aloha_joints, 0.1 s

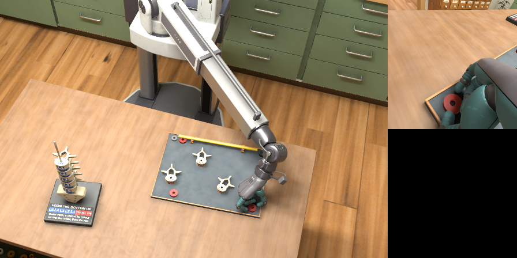R joints -49 82 306 -39 -73 119, 694 560 10, 27 28 -92, 59 -80 -7, 16, tips 16 23 105, 17 72 105, 6 36 86, -8 31 78, -19 32 70. Torso joints 629. Base. Camera 1570 564 1615, -58 -15 -80, -29 96 3
[-0.849, 1.428, 0.306, -0.678, -1.279, 2.084, 0.18, 0.016, 0.023, 0.105, 0.017, 0.072, 0.105, 0.006, 0.036, 0.086, -0.008, 0.031, 0.078, -0.019, 0.032, 0.070, 0.629, 0.000, 0.000, 0.000]

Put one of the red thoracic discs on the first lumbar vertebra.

[-0.848, 1.425, 0.306, -0.678, -1.276, 2.085, 0.19, 0.016, 0.022, 0.105, 0.017, 0.073, 0.105, 0.006, 0.037, 0.087, -0.008, 0.031, 0.078, -0.018, 0.032, 0.071, 0.630, 0.000, 0.000, 0.000]
